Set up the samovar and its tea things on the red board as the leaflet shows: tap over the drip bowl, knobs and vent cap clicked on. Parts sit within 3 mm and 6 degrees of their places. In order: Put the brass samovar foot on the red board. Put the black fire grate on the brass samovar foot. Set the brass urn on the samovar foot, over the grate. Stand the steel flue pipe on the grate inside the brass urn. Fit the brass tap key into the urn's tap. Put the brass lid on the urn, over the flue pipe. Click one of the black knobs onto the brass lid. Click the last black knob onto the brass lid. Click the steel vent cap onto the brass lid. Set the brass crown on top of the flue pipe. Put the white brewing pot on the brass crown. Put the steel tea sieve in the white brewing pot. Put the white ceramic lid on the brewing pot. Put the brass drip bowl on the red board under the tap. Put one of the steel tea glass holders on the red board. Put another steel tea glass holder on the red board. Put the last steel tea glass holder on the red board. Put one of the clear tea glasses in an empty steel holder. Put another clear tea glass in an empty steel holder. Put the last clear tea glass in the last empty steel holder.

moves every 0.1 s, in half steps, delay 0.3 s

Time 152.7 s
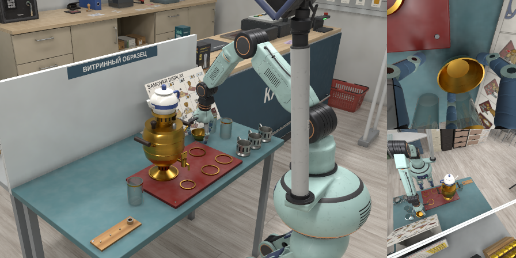C527 R514717665495599515468484593093t500445647i547527647m452527647e555591609

Rt500503500
Rt500504500
Rt500504500
Rt500504500
Rt500505500
Rt500505500
Rt500505500
Rt500505500
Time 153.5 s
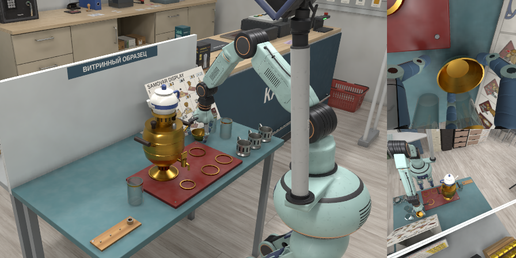C527 R514717665495599515468484593089t500453647i548527647m451528647e555591609

Rt500505500
Rt500505500
Rt500505500
Rt500505500
Rt500505500
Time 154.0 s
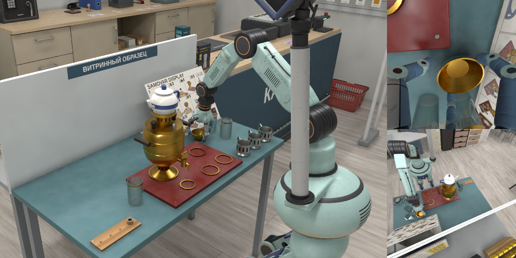C527 R514717665495599515468484593084t500461647i548527647m451528647e555591609

Rt500505500
Rt500505500
Rt500505500
Rt500505500
Rt500501500i499499500m501500500
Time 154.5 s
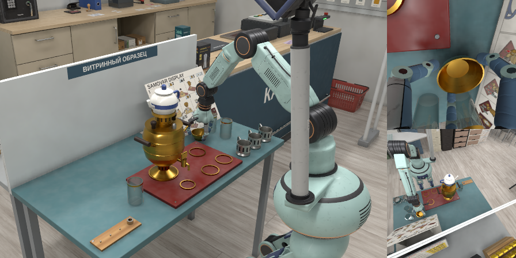C527 R514717665495599515468484593078t500469647i548527647m451528647e555591609

Rt500503499i494496500m506497500
Rt500506497i489494499m511494499
Rm510494500
Rm509495500
Ri491496500
R500498500
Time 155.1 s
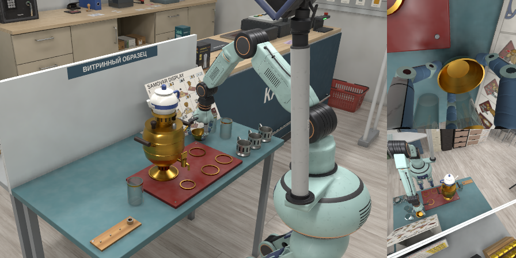C527 R514717665495599515468484593074t500474646i546526646m453527647e555591609

R500488500
R500476500
R500472500
R500474500
R500484500
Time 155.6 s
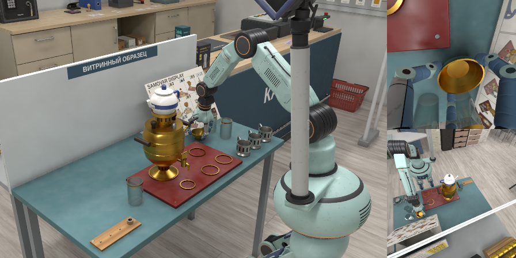C527 R514715665495599515468484593073t500474646i546526647m452527647e556590609

hold
R500498500
hold
R500496500
R500478500
